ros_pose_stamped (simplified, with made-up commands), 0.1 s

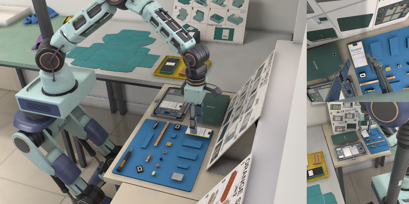R 600 23 828, -1 0 -100, 0 -100 0, 57. Base. Camera 889 -959 1642, -35 75 -57, 93 37 -8
pose: {position: {x: 0.6003, y: 0.0230, z: 0.8282}, orientation: {x: 1.000, y: 0.002, z: -0.003, w: 0.001}}
gripper: {position: 0.0574}
base: {forward: 0.0000, left: 0.0000, turn_left: 0.000}

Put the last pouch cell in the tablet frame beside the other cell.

pose: {position: {x: 0.6062, y: 0.0190, z: 0.8242}, orientation: {x: 1.000, y: 0.002, z: 0.001, w: 0.002}}
